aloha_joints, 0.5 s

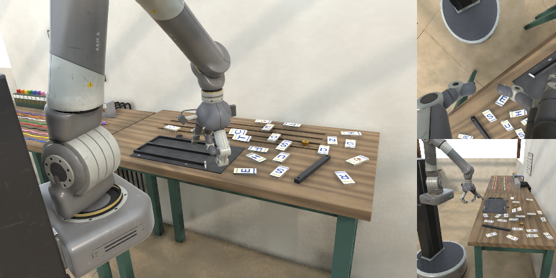R joints 66 9 69 131 -25 54 -69, 429 -1 975, 0 0 -100, 42 91 0, 40, tips 0 -33 158, 30 125 157, 0 31 160, -30 125 157. Torso joints 732. Base. Camera -140 -616 1382, 61 69 -38, 73 -68 -6
[1.146, 0.151, 1.201, 2.292, -0.442, 0.936, -1.196, 0.26, 0.000, -0.033, 0.158, 0.030, 0.125, 0.157, 0.000, 0.031, 0.160, -0.030, 0.125, 0.157, 0.732, 0.000, 0.000, 0.000]

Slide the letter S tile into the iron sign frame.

[1.148, 0.147, 1.204, 2.293, -0.438, 0.937, -1.199, 0.26, 0.000, -0.032, 0.158, 0.030, 0.124, 0.157, 0.000, 0.031, 0.160, -0.030, 0.124, 0.157, 0.732, 0.132, 0.014, 0.227]
